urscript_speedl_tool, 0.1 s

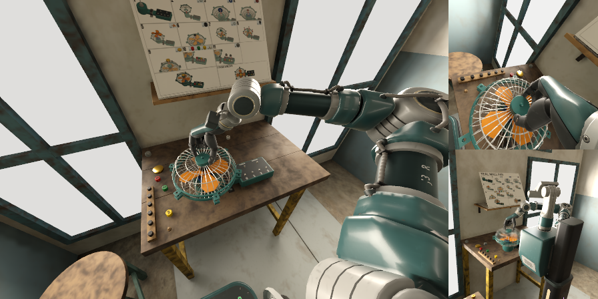R -71 323 336, -9 98 -15, -87 0 50, 25, tips 14 20 124, 15 77 125, 6 45 63, -10 43 56, -22 42 51. Base. Head -21 43. Camera 498, -1 66 75, 100 2 0

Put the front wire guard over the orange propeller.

speedl(in_tool([-0.006, -0.004, 0.029, 0.00, 0.00, 0.00]), a=5)
rq_move(229)
set_thumb([0.000, 0.000, 0.000])
set_index([0.000, 0.000, 0.000])
set_middle([0.000, 0.000, 0.000])
set_ring([0.000, 0.000, 0.000])
set_little([0.000, 0.000, 0.000])
set_base([0.000, 0.000, 0.00])
set_head([0.00, 0.00])
